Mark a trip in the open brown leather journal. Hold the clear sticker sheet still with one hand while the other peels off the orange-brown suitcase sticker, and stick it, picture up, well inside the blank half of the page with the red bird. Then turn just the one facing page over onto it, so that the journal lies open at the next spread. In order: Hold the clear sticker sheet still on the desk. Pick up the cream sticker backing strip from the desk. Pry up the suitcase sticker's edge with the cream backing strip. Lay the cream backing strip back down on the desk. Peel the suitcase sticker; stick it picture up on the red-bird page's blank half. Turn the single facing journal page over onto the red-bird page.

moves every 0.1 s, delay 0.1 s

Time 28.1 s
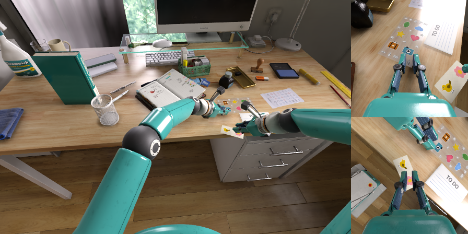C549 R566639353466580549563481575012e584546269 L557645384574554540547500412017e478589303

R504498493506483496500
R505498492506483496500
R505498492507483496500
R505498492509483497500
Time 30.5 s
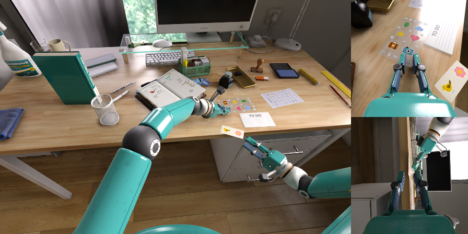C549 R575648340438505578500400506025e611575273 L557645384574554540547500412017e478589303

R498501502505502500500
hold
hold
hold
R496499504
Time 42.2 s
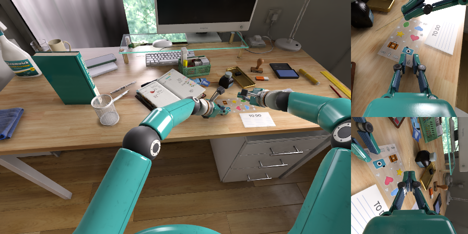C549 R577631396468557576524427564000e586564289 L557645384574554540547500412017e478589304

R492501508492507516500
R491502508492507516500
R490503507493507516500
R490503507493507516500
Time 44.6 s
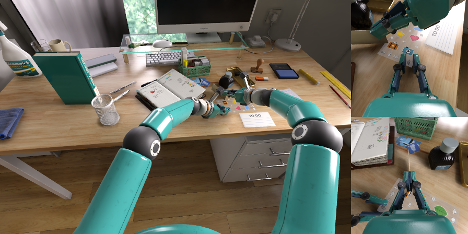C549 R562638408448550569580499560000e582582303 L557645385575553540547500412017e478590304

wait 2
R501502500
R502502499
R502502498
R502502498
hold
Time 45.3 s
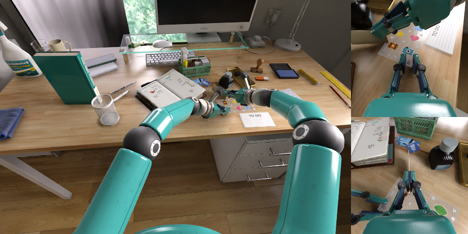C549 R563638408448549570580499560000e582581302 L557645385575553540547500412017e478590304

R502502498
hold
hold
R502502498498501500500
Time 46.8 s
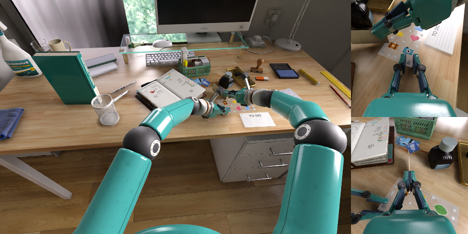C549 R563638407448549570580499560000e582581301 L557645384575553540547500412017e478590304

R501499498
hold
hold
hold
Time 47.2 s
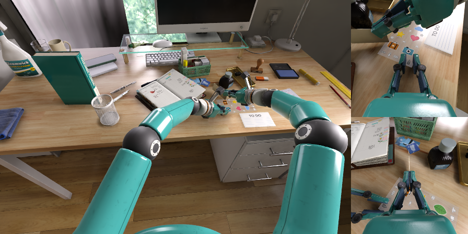C549 R563637407448549570580499560000e583580301 L557645384575553540547500411017e478590304

hold
hold
R500500498
R500500497
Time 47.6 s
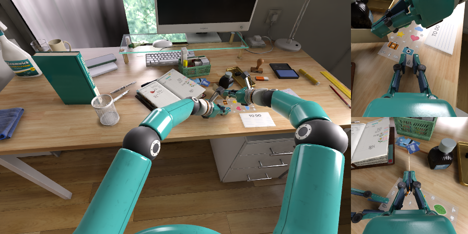C549 R563637407448549570580499560000e583580301 L557645384575553540547500411017e478590304

hold
R501499499
R500500500
R500501500
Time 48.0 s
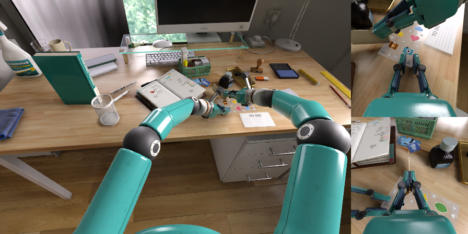C549 R563637406448550569580500560000e583579301 L557645385575553540547500411017e478590304

hold
R501500501
hold
hold
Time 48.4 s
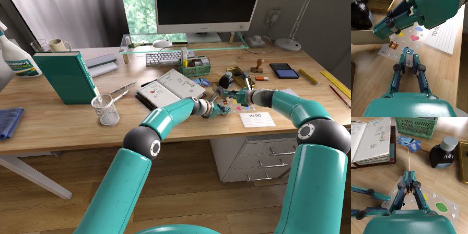C549 R563637406448550569580500560000e583579301 L557645385575553540547500411017e478590304

hold
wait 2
R501501502
hold
hold
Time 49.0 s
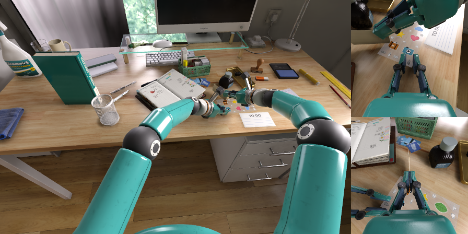C549 R563637406448550569580500560000e583579301 L557645385575553540547500411017e478590304

hold
R500501502
hold
R500500503
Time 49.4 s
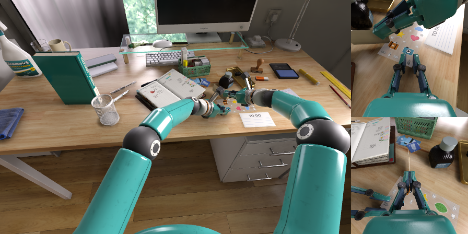C549 R563637406448550569580500560000e583579301 L557645385575553540547500412017e478590304

hold
hold
hold
hold
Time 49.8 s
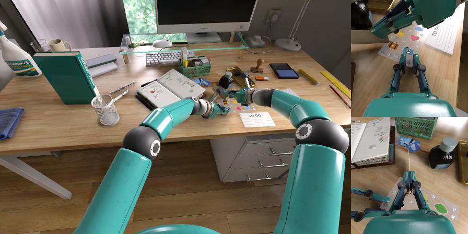C549 R563637406448550569580500560000e582580301 L557645385575553540547500412017e478590304

R500501501499500501500 L500510498499499502500
R499501501499501502500 L499507498
R497500501498502504500 L497506498499498502500
R496499501497503505500 L494506497499497501500
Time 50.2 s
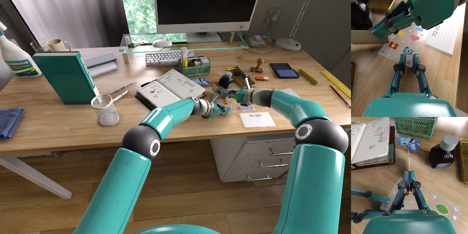C549 R562638406448550569581502559000e582580301 L557645384574553540547500412016e477589303

R495499501496503506500 L492506497499496501500
R495499501496504506500 L491506497499496502500
R495499501496504506500 L492506497499496502500
R496499501497503505500 L492506497498496501500
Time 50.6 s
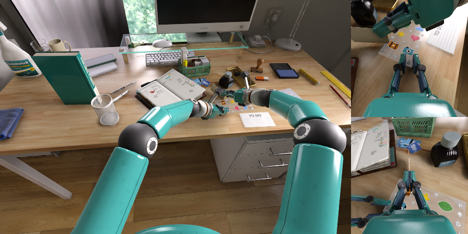C549 R560638407447549569583514554000e581580301 L554645383572553545553501415017e476585303

hold
R499499500499501501500 L496506498
hold
R500499500500500500500
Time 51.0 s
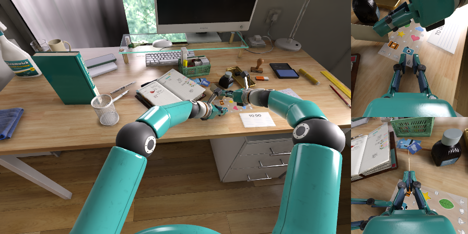C549 R559638407447549569584518552000e581580301 L554645383571553546554500416017e475584302

hold
hold
hold
hold
R500499499
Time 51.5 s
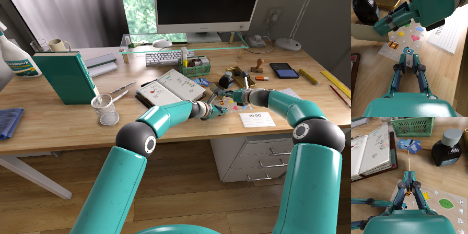C549 R559638407447549569584517552000e581580301 L554645383571553546554500416017e475584302

R499498499
hold
hold
hold
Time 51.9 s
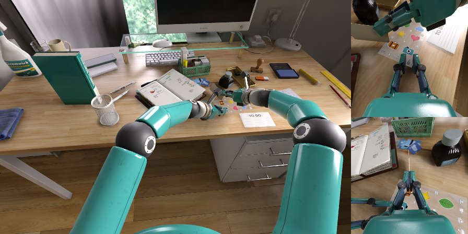C549 R559637407447549569584517552000e581580301 L553645383571553546554500416017e475584303

R500500499 L497506498499499502500
R499500499499500501500 L497506497499498502500
R498499498498501503500 L496506495499497501500
R496499497498501504500 L495506494499496501500
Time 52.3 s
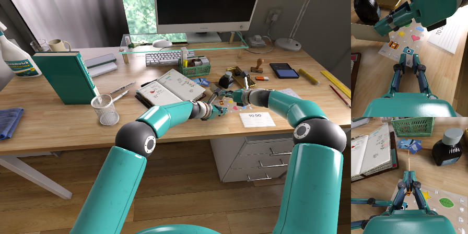C549 R559638406446549569584519552000e581579301 L553645383570554547556500417017e475583302

R495499497498502504500 L495506493499495501500
R495500496497502505500 L495506492499495501500
R495500496497501505500 L495506492498495501500
R496500496497501504500 L494506492498495502500
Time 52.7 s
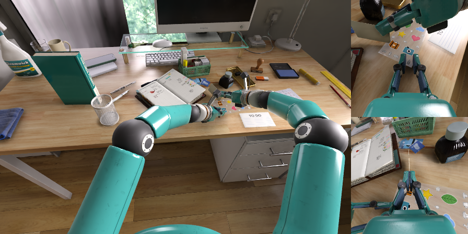C549 R557638405445548569583527549000e581579301 L552645381567553552561500421017e475580301

R497499496497501504500 L494506492498495502500
R496499497497501504500 L495506492498496501500
R497499498498501503500 L496507493498497501500
hold
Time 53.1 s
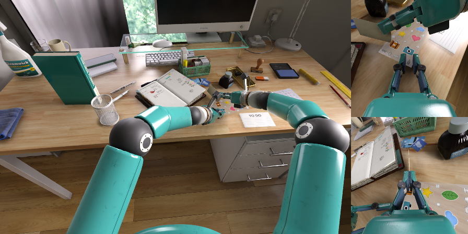C549 R555638404443547567582533546000e581578300 L550645380564553555565500424017e475576300

R500499499
R500499499
hold
hold
L499504498
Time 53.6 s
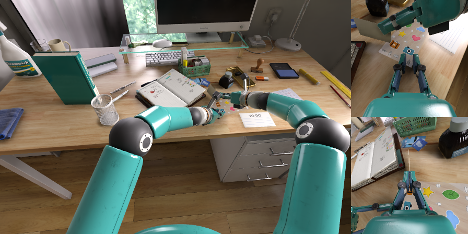C549 R555638403443547567582534546000e581578300 L550645379564553556566500425017e475576299

R501499500 L500500500
L499495502499500501500
R501499500 L498490505500501500500
R501498500 L497489510500504500500
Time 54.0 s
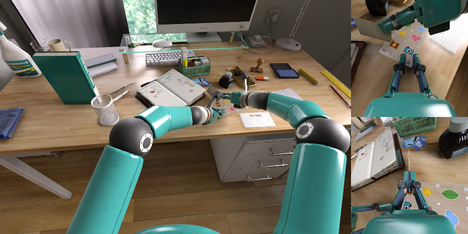C549 R555638403443547567582534546000e581578300 L550644380563554555566500425017e475576299

L495493515500506500500
L492498518500507500500
R501499500 L491500521500508499500
L492499525501510499500
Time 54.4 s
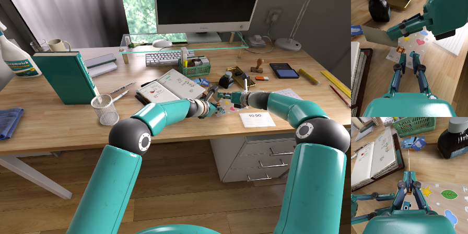C549 R556638403443547567582534546000e581578300 L548642385567554551560500420017e473580302

L495502523501509500500
R500499500 L501505516500506500500
L505503509
L504500504
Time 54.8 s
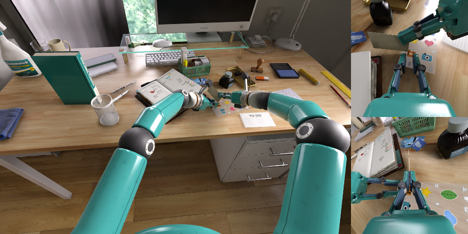C549 R556638403443547567582534546000e581578300 L546644394573554542550499413017e474597306

hold
hold
hold
hold
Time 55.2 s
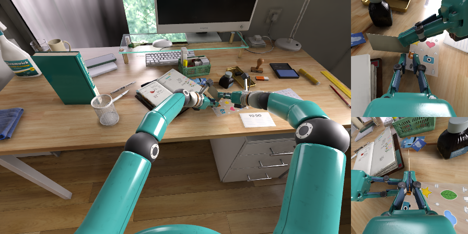C549 R556638403443547567582534546000e581578300 L547644396574553542550500413017e476601306

hold
R500498499
hold
hold
